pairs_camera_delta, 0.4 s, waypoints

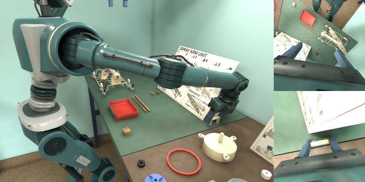R 346 123 784, -12 75 65, 93 -15 35, 56. L -92 -418 842, -2 90 43, -65 -33 68, 110. Base. Camera 466, 0 -91 -42

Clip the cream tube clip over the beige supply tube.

R: position x=+2 y=-34 z=-20 rotation rx=+0.0 ry=+0.0 rz=+0.1 grip=-10 | base forward=+0 left=+0 turn_left=+0.0
